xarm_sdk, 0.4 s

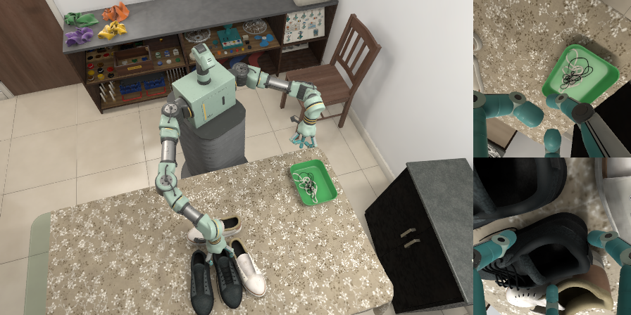R 648 -420 91, 19 -6 -98, -20 98 -10, 99, tips 0 -58 147, 50 29 147, -50 29 147. L 543 200 300, 14 -26 -95, -54 79 -30, 9, tips 0 0 146, 16 -10 109, -17 -9 108. Base. Camera 994 -568 1564, -41 32 -85, 64 77 -1
right.set_servo_cartesian([647.8, -420.4, 90.9, -174.2, 10.0, -167.6])
right.set_gripper_position(593)
right.move_thumb(0.0, -58.0, 146.7)
right.move_index(49.7, 28.6, 146.8)
right.move_middle(-49.7, 28.9, 147.0)
left.set_servo_cartesian([542.5, 199.6, 299.9, -162.8, -2.0, -146.0])
left.set_gripper_position(56)
left.move_thumb(0.0, -0.3, 146.5)
left.move_index(16.3, -9.8, 108.7)
left.move_middle(-16.5, -9.1, 108.4)
base.move(0.0, 0.0, 0.0)

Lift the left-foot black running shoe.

right.set_servo_cartesian([647.5, -421.2, 77.4, -174.2, 10.0, -167.7])
right.set_gripper_position(596)
right.move_thumb(0.0, -58.4, 146.7)
right.move_index(50.0, 28.7, 146.8)
right.move_middle(-50.1, 29.1, 147.0)
left.set_servo_cartesian([542.4, 199.4, 300.0, -162.8, -2.1, -146.0])
left.move_thumb(0.0, 0.3, 147.0)
left.move_index(16.3, -9.8, 109.0)
left.move_middle(-16.7, -9.1, 108.4)
base.move(0.0, -0.1, 0.0)
